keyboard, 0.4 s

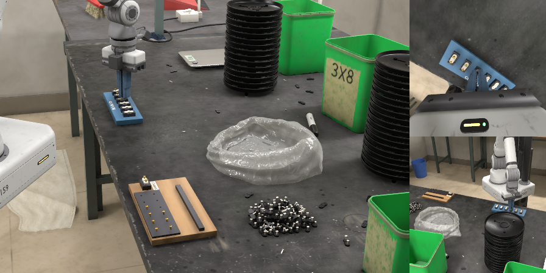R -200 581 1540, 0 100 0, 86 0 -51, 4. Camera 1385, 1 42 91, 100 -3 0

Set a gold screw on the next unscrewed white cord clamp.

> r1 z15
